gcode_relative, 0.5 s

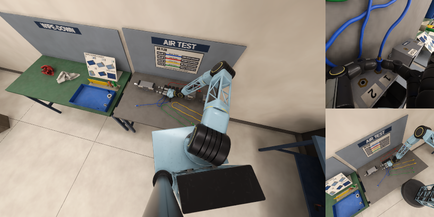R 753 83 44, 44 61 -66, 21 64 74, 7, tips 0 -18 158, 30 123 159, 0 12 160, -30 118 163. Camera 2 196 1182, 45 -6 -89, -13 -99 0

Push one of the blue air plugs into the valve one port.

G91 G1 X9.6 Y-3.8 Z0.1 A0.0 B0.0 C0.0 S0.0
